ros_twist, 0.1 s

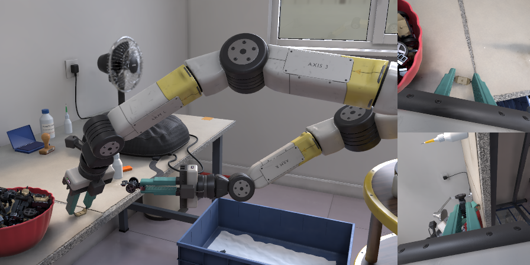R 559 629 52, 37 93 0, 0 1 -100, 12. L 556 806 27, 50 23 -84, 42 -91 0, 39. Camera -427 851 507, 89 -34 -29, -36 -93 0

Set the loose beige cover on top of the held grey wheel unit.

right_twist: {linear: {x: 0.000, y: 0.000, z: 0.000}, angular: {x: 0.00, y: 0.00, z: 0.00}}
right_gripper: {position: 0.009}
left_twist: {linear: {x: 0.003, y: -0.033, z: 0.108}, angular: {x: -0.01, y: 0.00, z: 0.26}}
left_gripper: {position: 0.035}
